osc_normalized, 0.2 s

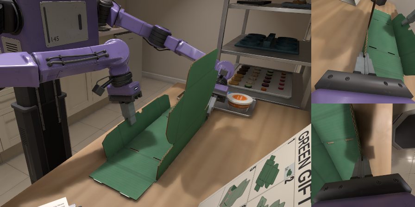R 470 -79 63, 22 3 -97, -97 0 -22, 3. L 639 173 37, 4 -83 -56, -99 -11 8, 4. Base. Camera 868 -621 443, -45 79 -43, 86 51 4

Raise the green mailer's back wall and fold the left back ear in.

[0.046, -0.002, 0.010, 0.008, 0.211, 0.000, 1.00, -0.002, 0.003, 0.002, -0.005, 0.061, 0.040, 0.67, 0.000, 0.000, 0.000]
